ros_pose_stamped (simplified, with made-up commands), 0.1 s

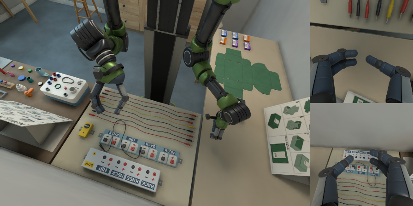R 480 -62 389, 72 15 -67, 18 -98 -4, 38, tips 0 -28 146, 12 28 147, -12 27 147. L 313 395 82, 31 0 -95, -95 1 -31, 18, tips 0 18 130, 12 -16 130, -12 -17 131. Base. Camera 664 124 810, -52 -10 -85, -28 96 6
right_pose: {position: {x: 0.4799, y: -0.0619, z: 0.3888}, orientation: {x: -0.912, y: -0.073, z: -0.401, w: 0.052}}
right_gripper: {position: 0.0378}
right_thumb: {thumb_x: 0.0000, thumb_y: -0.0275, thumb_z: 0.1456}
right_index: {index_x: 0.0115, index_y: 0.0278, index_z: 0.1468}
right_middle: {middle_x: -0.0115, middle_y: 0.0271, middle_z: 0.1467}
left_pose: {position: {x: 0.3132, y: 0.3954, z: 0.0823}, orientation: {x: -0.695, y: 0.701, z: -0.112, w: 0.112}}
left_gripper: {position: 0.0176}
left_thumb: {thumb_x: 0.0000, thumb_y: 0.0181, thumb_z: 0.1298}
left_index: {index_x: 0.0115, index_y: -0.0164, index_z: 0.1303}
left_middle: {middle_x: -0.0115, middle_y: -0.0168, middle_z: 0.1305}
base: {forward: 0.0000, left: 0.0000, turn_left: 0.000}

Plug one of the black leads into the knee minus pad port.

right_pose: {position: {x: 0.4705, y: -0.0889, z: 0.3359}, orientation: {x: -0.939, y: -0.061, z: -0.339, w: 0.027}}
right_gripper: {position: 0.0340}
right_thumb: {thumb_x: 0.0000, thumb_y: -0.0240, thumb_z: 0.1451}
right_index: {index_x: 0.0115, index_y: 0.0248, index_z: 0.1463}
right_middle: {middle_x: -0.0115, middle_y: 0.0241, middle_z: 0.1462}
left_pose: {position: {x: 0.3132, y: 0.3955, z: 0.0822}, orientation: {x: -0.695, y: 0.701, z: -0.112, w: 0.112}}
left_thumb: {thumb_x: 0.0000, thumb_y: 0.0182, thumb_z: 0.1298}
left_index: {index_x: 0.0115, index_y: -0.0166, index_z: 0.1304}
left_middle: {middle_x: -0.0115, middle_y: -0.0171, middle_z: 0.1307}
base: {forward: -0.0001, left: 0.0000, turn_left: 0.000}
